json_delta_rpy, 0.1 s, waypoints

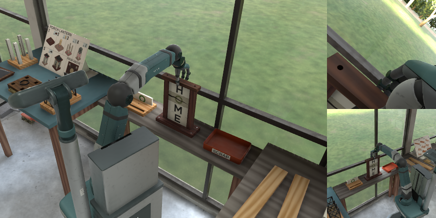R 203 -562 294, 1 1 -100, 20 -98 -1, 34, tips 16 21 127, 24 70 126, 4 70 125. Base. Camera -747 423 1118, 59 -54 -59, -66 -75 3

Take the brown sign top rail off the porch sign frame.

{"arm": {"position": {"x": 0.5, "y": 0.4, "z": 9.4}, "rotation": {"roll": -0.9, "pitch": 0.7, "yaw": 0.1}, "grip": 0.21, "thumb": {"thumb_x": 1.2, "thumb_y": 29.3, "thumb_z": -6.8}, "index": {"index_x": -2.0, "index_y": -16.4, "index_z": -4.3}, "middle": {"middle_x": 0.4, "middle_y": -16.4, "middle_z": -7.0}}}
